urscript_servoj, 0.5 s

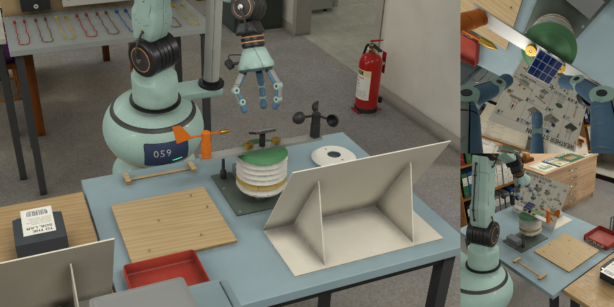R joints -29 -3 118 -23 40 -47, 404 167 289, 38 0 -93, 0 100 0, 71, tips 0 -47 147, 36 21 147, -36 21 147. Torso joints 260. Base. Camera 1753 -447 979, -81 32 -49, 37 93 0
servoj([-0.5060, -0.0599, 2.0612, -0.3983, 0.6991, -0.8140])
rq_move(127)
set_thumb([0.000, -0.047, 0.147])
set_index([0.036, 0.021, 0.147])
set_middle([-0.036, 0.021, 0.147])
set_torso([0.260])
set_base([0.000, 0.000, 0.0000])

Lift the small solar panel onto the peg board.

servoj([-0.5514, -0.0716, 2.1553, -0.5239, 0.6087, -0.6511])
rq_move(107)
set_thumb([0.000, -0.050, 0.147])
set_index([0.043, 0.024, 0.147])
set_middle([-0.043, 0.024, 0.147])
